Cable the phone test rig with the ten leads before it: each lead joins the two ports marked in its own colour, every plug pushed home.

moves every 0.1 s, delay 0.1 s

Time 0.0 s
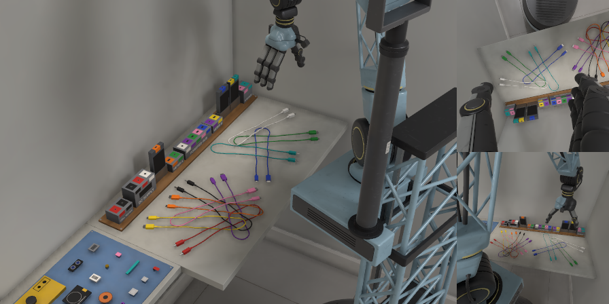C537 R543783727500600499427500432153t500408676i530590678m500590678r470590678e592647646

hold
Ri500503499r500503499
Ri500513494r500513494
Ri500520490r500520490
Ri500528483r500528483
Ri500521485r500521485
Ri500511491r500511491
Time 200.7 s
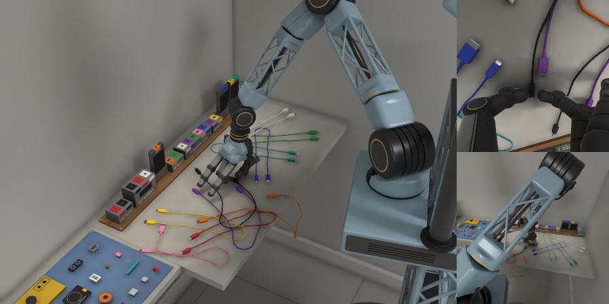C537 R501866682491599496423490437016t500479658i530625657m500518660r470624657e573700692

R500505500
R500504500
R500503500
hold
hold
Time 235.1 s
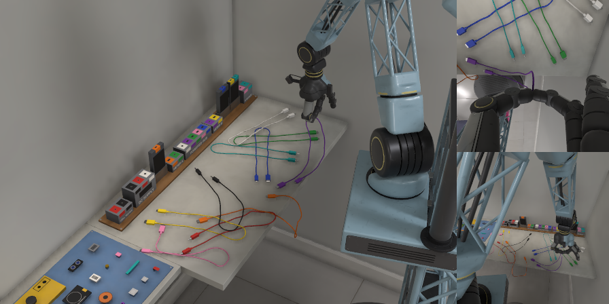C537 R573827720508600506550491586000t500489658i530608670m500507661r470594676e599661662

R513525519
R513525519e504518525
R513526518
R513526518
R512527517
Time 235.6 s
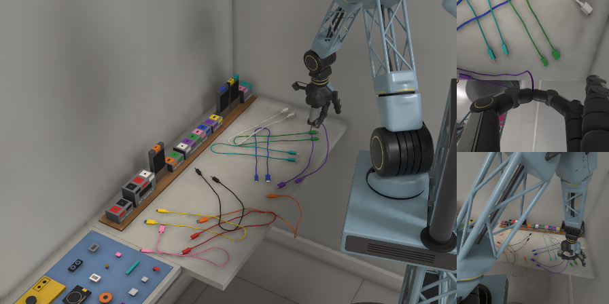C537 R581840730508600506550491586000t500489658i530608670m500507661r470594676e601671675

R511527517
R512528515
R511529515
R509529514
R508529512
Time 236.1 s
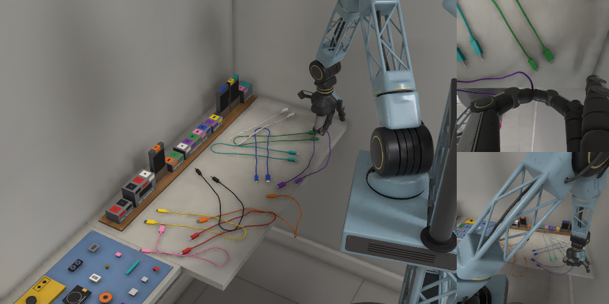C537 R586855739508600506550491586000t500489658i530608670m500507661r470594676e600683687

R507526510
R505520506
R503512504
R501505502
hold
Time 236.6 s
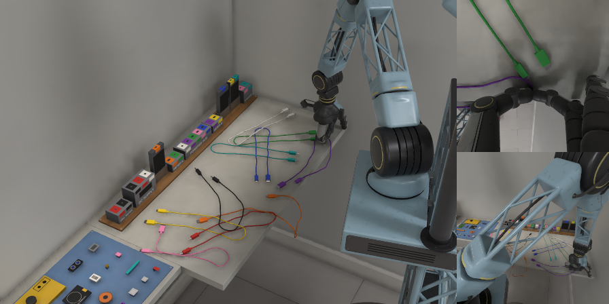C537 R589866743508599506550491586000t500489658i530608670m500507661r470594676e599691693

R500500499
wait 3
R500500500
hold
hold
R499496501
R497491502500501500500e507495497
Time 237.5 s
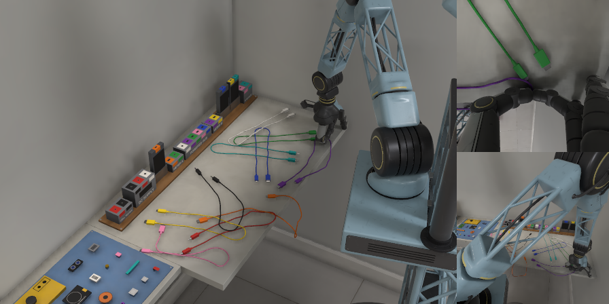C537 R589866743508599507550490586000t500489658i530608670m500507661r470594676e599690693

R492485506500504500500e505493495
R488483509500508500500e498493495
R483485511500513500500e491495496
R481488511500517500500e486499497
R480491512500519500500e483502498
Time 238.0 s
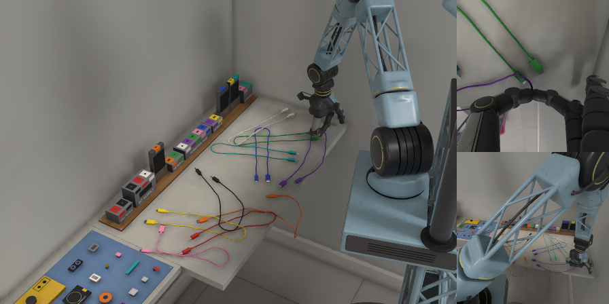C537 R584859746509599506559490580000t500489658i530608670m500507661r470594676e599688691

R479493513500518500500e483504500
R478496512500513500500e485506501
R481498510500507500500e487506502
R486499507500503501500e491505502
R491499505e495503501
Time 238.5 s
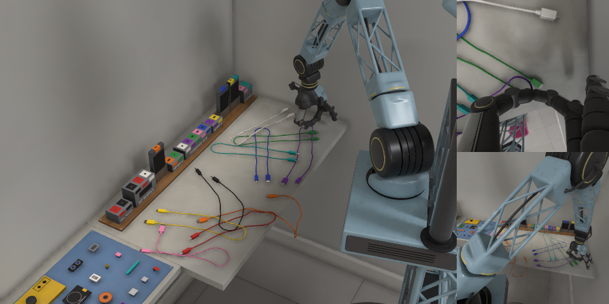C537 R573856752510599503578490561000t500489658i530608670m500507661r470594676e590690691

R496500502e498502501
Re500501500
hold
hold
hold
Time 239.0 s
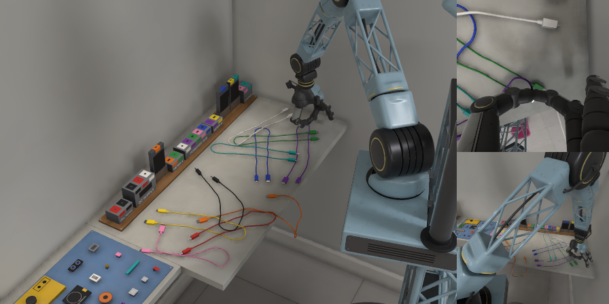C537 R571856753509600503579491561000t500489658i530608670m500507661r470594676e590690691

R500500500
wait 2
R504500498
R509499495
R516499491500497500500
R521500488500493500500
R523502487500489500500
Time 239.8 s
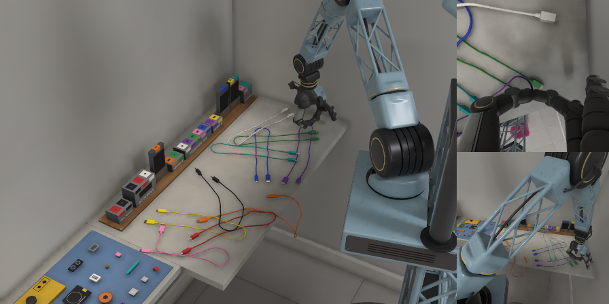C537 R576856751509600503577491564000t500489658i530608670m500507661r470594676e593688690

R523504486500485500500
R522507487500483499500
R520511488500485499500e516501504
R515516491500489500500e512506507
R511518494500493500500
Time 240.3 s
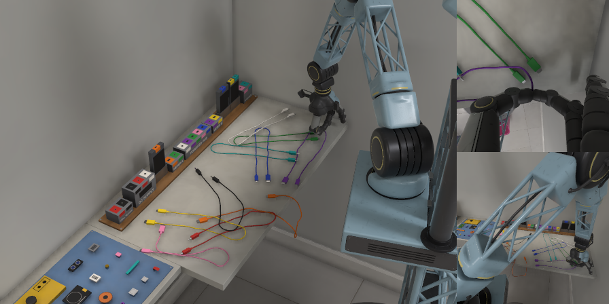C537 R587860744509599506558490581000t500489658i530608670m500507661r470594676e601688691

R505515497
R501510499
R501505500
hold
hold
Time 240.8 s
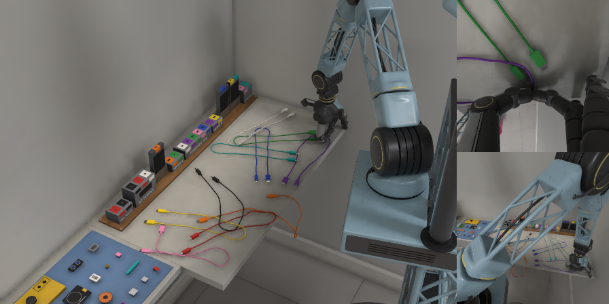C537 R589866743508599506554490583000t500489658i530608670m500507661r470594676e600691693

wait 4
R500500500t500511492i500501499m500481486r500503499
Rt500507496i500507494m500488492r500514492
R500496500t500499499i500509493m500501498r500521487
R500490499t500493500i500512491m500509499r500521486
R499482497t500488500i500512491m500513499r500514490
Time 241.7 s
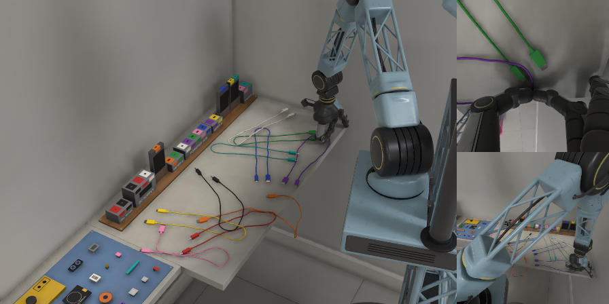C537 R589865743508599506554490583000t500488658i530615665m500508661r470610667e600689692

R497477494t500489500m500512500r500509494
R494476490t500494500m500506500r500505496
R493477488r500504497
R495486491i500502498
Rr500505496
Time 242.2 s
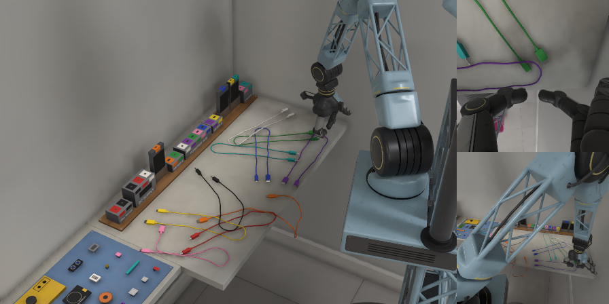C537 R587854739508599507555490583019t500478658i530623658m500520660r470621660e600680685

Rr500503497
hold
Rt500501500
hold
hold
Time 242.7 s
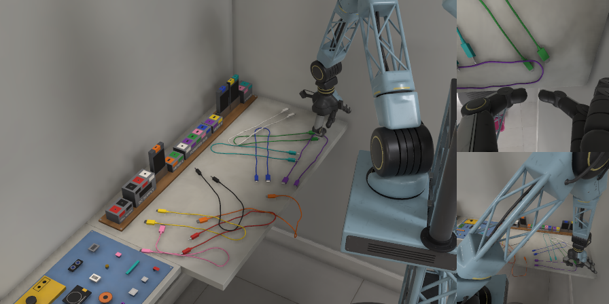C537 R587853739508599506555490583019t500478658i530623659m500520660r470625657e600681685

R490496496500501500500t500498500m500501500
R478492491500503500500
R461491484501506500500m500501500e473492487
R449492479502509500500m500501500e461492483
R442494476502511500500e453494480
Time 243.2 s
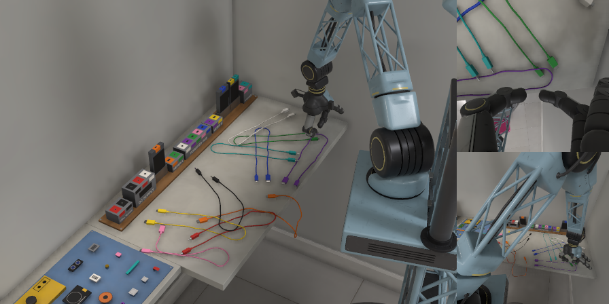C537 R573850733509599507561489578022t500476658i530623659m500521660r470625657e590678680

R441494475502512500500e451495478
R441495475502511500500e452497477
R442496476502511500500e455499477
R441497476502510500500e457502476
R441498476502510500500e459503476
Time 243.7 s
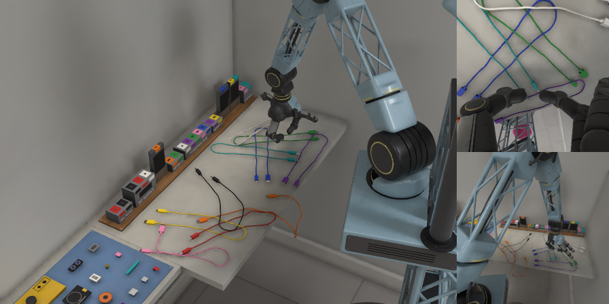C537 R542848720510599509576486563022t500476658i530623659m500522660r470625657e565677667

R441498475502509500500
R441499475501508500500
R441499476501507501500
R442500476501506501500
R442501476501504500500
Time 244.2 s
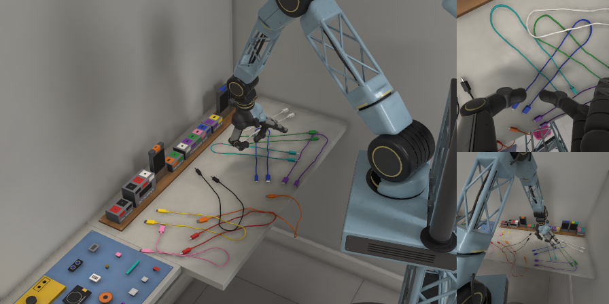C537 R511847707512599510585485551022t500476658i530623659m500522660r470625657e545680655

R441502476501502500500e470513482
R441504476
R444507476
R446512478
R452517480
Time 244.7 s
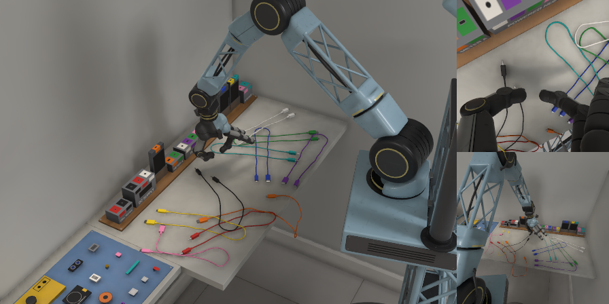C537 R484850696512599511585484549022t500476658i530623659m500522660r470625657e533686647

R469518487
R485516494
R495509499
hold
hold
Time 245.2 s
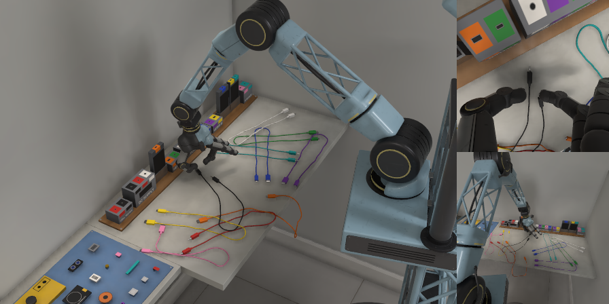C537 R472857691512599511585484550022t500476658i530623659m500522660r470625657e523696644

hold
hold
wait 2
R499505501e500504506
R498510503500499500500e498508508
R497514505500498500500e496511507
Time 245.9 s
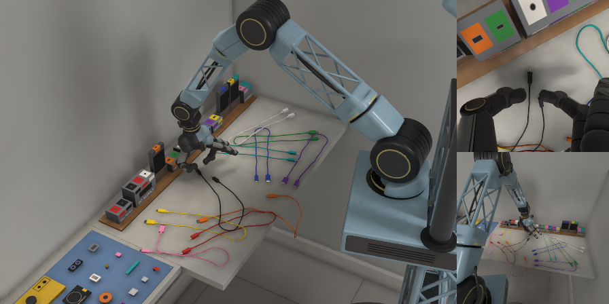C537 R472858691512599511585484550022t500476658i530623659m500522660r470625657e522697646

R497514504500498500500e495512505
R498513502e495511503
R499512501500499501500
R500510500
R501507500
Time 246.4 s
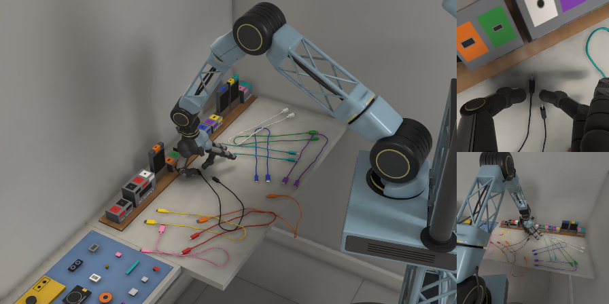C537 R471865693511599511584485552022t500476658i530623659m500522660r470625657e520702648

R500505500
R500505500
R500504500
R500504500
hold
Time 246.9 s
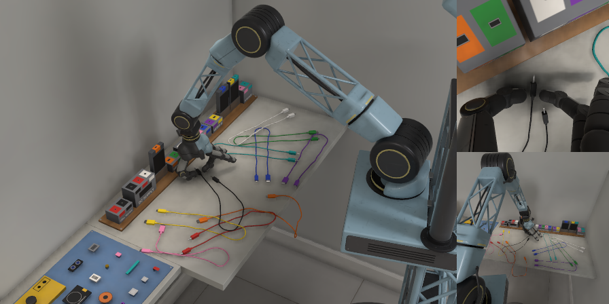C537 R471867693511599511584485552021t500477657i530623659m500522660r470625657e520703648

R501503501500500499500
Rt500498503
hold
Rt500497503
Rt500497503
hold
Rt500497504
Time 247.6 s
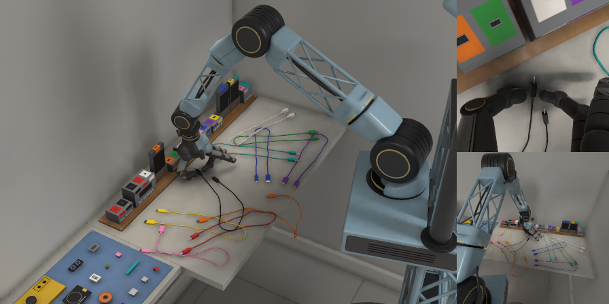C537 R471867693511599511584485552021t500477657i530623659m500522660r470625657e520704648

hold
R501502501
Rt500499502i500502498m500498500
Rt500504501m500495500
Rt500504500m500495500
Rt500504500m500495500
R501502500t500503501m500495500
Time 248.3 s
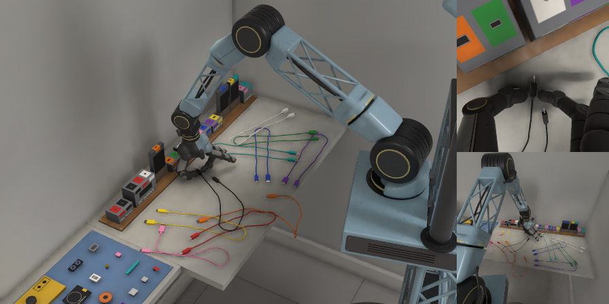C537 R471867693511599511584485552014t500480657i530622660m500517660r470625657e520704648

Rt500502501m500495500
Rt500503501m500495500
Rt500499500m500499499
Rt500502498i500501499m500493496r500497503
Rt500507496i500498502m500487492r500493506
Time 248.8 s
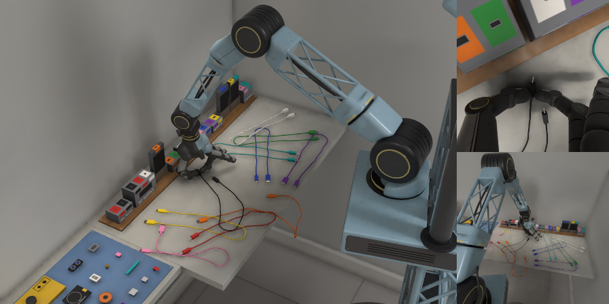C537 R471867693511599511584485552008t500482657i530622660m500513660r470625657e520704648

Rt500510494i500494505m500482489r500493506
R501498500t500510495i500492506m500484490r500492506
R501495500t500511495i500492506m500484491r500492506
R500487499i500494504r500492506
R500479498i500498501r500492505
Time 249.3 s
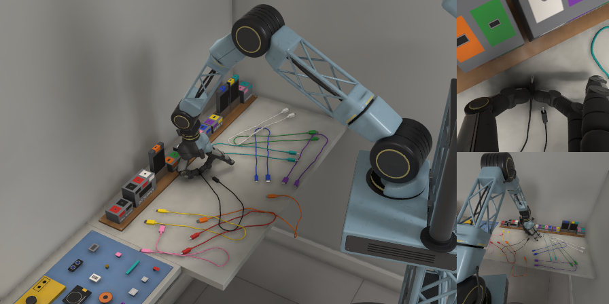C537 R471865693511599511584485552005t500483657i530608670m500511659r470613667e520702647

R501466494t500511494m500483490r500492505
R502456490i500502498r500492505
R502450486r500492505e520464485
R502452482r500493504e521465484
R501454479500499499500e520467481
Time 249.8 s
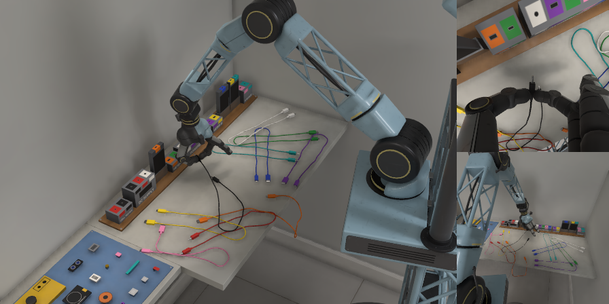C537 R472843687511599511584485552005t500483657i530602674m500511659r470601674e529686640

R500455474500498499500
R499458470499498500500
R497461467499497500500r500498501
R496464464499496499500
R494467460500495499500
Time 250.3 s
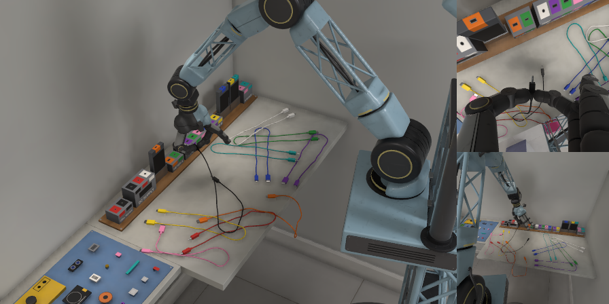C537 R471822671510599511581485556005t500483657i530602674m500511659r470598675e538671628

R493471458500495500500
R491474458499494500500e513484481
R489477456499494500500e511487483
R488480454499494500500
R487483452499493500500
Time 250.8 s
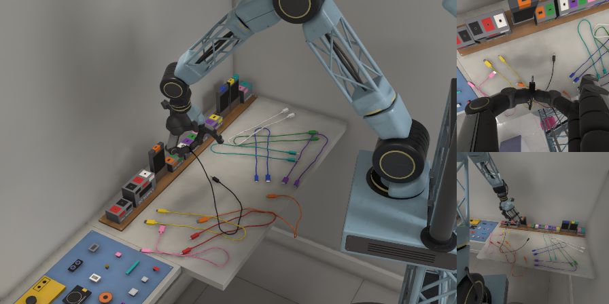C537 R466808648508599512575486564005t500483657i530602674m500511659r470597676e545663616

R488487451499493500500
R490490451499493500500
R493492450499492500500
R495495449499492500500
R496497449499492501500e503497486
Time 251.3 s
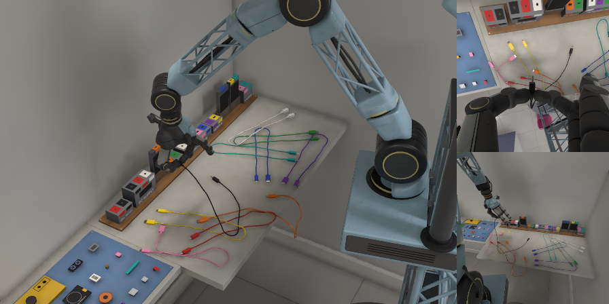C537 R461803622507599512566487574005t500483657i530602674m500511659r470597676e546660605

R498502449499492501500
R499506450499493500500
R499513450499493500500i500506496m500484491r500499500
R497520454499493501500
R495530463499493501500
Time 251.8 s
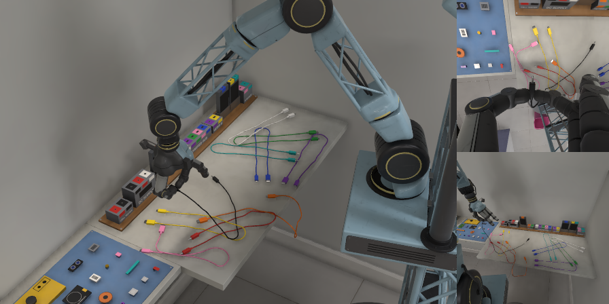C537 R460808596504599512555488583005t500484657i530602674m500511659r470596676e544661597

R491539474499493500500r500498500
R486545489499494500500e468525500
R482546502499494501500e467527506
R478542514499495501500e468529511
R475539521499496501500
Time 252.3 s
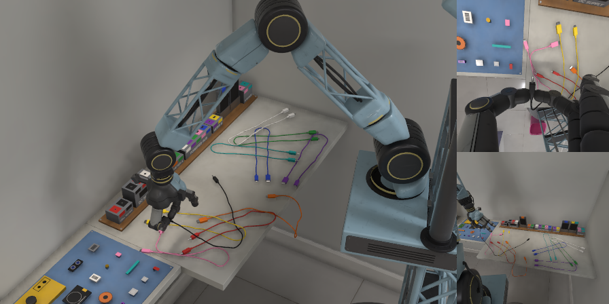C537 R453830591503599511545489588005t500484657i530603673m500511659r470594676e527674596

R471535525500496501500
R470532528500497501500
R469530529500498501500
R469530531
R470529531500499501500e478534521
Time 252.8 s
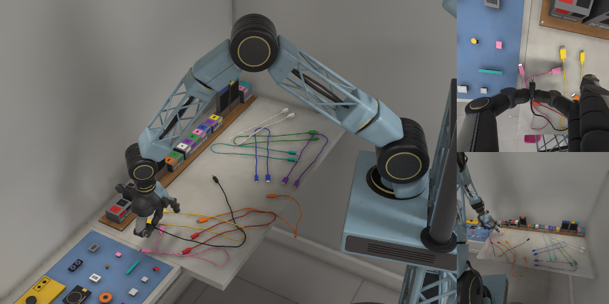C537 R437848605502599511541489591005t500484657i530603673m500511659r470594676e513691604

R471530530
R474532528
R479532523
R486525515
R493517508t500508495i500504497m500487494
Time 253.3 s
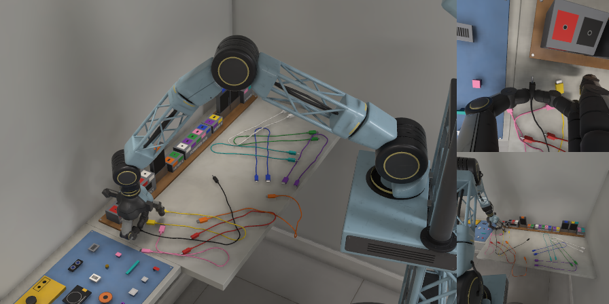C537 R425864617502599511540489591005t500484657i530603673m500511659r470594676e503709611

R497508503t500503498i500502499m500495498
Rt500499500i500501500m500499500
R500499500500500501500m500500499
Rt500499500m500501499
Rt500499500i500499500
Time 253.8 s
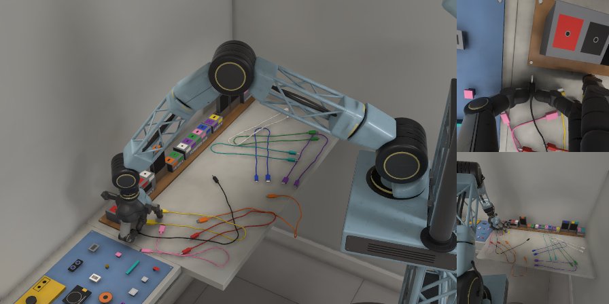C537 R425866618501599511541490591008t500482657i530603673m500513660r470594676e503710612

Rt500497500i500502499m500503500r500504498
Rt500493500i500509494m500508500r500513494
Rt500494500i500514490r500516491
Rt500497500i500513491r500520488
Rr500517488
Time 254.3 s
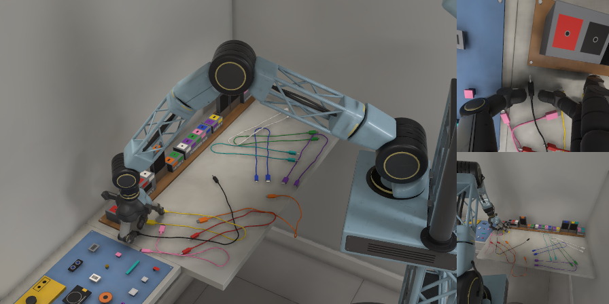C537 R425866618501599511541490591021t500476657i530612668m500520660r470611667e503710612

Ri500506495r500513491
Ri500508493m500501500r500507494
R501495500t500499500i500507494m500502500r500504497
R501490500
R503482499t500499501m500501500
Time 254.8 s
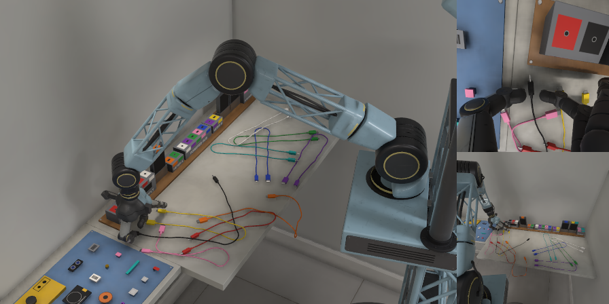C537 R425864618501599511541490591024t500476657i530624658m500522660r470625657e503709611

R504478498
R504484498
hold
hold
hold
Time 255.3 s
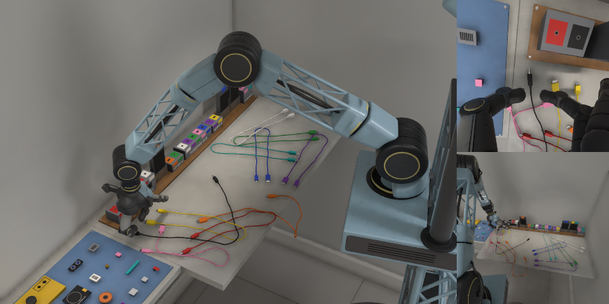C537 R426858617501599511541490591025t500475658i530624657m500523660r470625657e506704611

hold
hold
hold
R506493505500498500500t500504500m500497500e505493507
R513486512501495500500t500505500m500495500e511484510
R525481524502490500500t500501500m500499500e518475513
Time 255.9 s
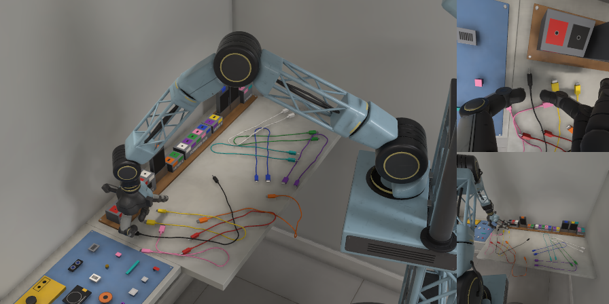C537 R427856618501599511539489592022t500477658i530624657m500521660r470625657e508701613

R535482532503486499500t500505497i500498502m500492496r500499501e522471515
R541486538503486499500t500499500i500501500m500499500r500500499e524471518
R542492539503489499500t500501499m500498499e522476519
R539504536502494499500t500508497i500498502m500488495r500498502e515487518
R532514530t500500501i500500499m500501502r500503497e507498515
